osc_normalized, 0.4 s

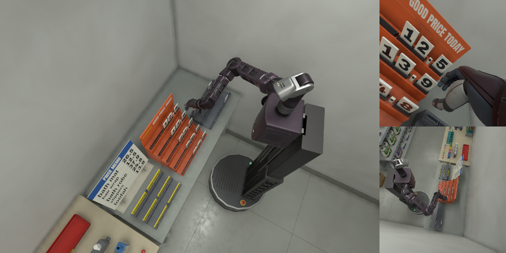R 506 -139 251, 11 -3 -99, 97 -21 11, 27, tips 13 19 105, 20 58 106, 5 59 106, -8 34 54, -18 33 49. Base. Camera 278 558 1483, 14 -42 -90, -95 -30 -1

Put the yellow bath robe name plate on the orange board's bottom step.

[-0.434, -0.061, -0.263, 0.004, -0.032, -0.044, 0.36, 0.000, 0.006, 0.000, 0.000, 0.000, 0.000, 0.000, 0.000, 0.000, 0.000, 0.000, 0.000, 0.000, 0.000, 0.000, 0.000, 0.000, 0.000]
